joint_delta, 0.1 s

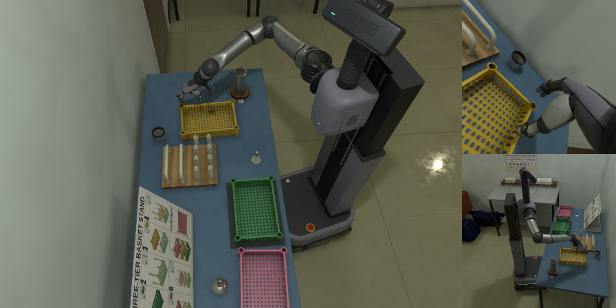R joints 89 81 76 100 60 48 -132, 512 -380 133, 0 1 -100, 96 -27 -1, 68, tips 13 -2 104, 20 79 105, 5 79 105, -8 34 55. Torso joints 740. Base. Camera 676 662 1336, -17 -51 -84, -95 32 -1

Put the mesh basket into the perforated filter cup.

R494374491369534469481501t500500500i500500500m500500500r500500500 B500500500
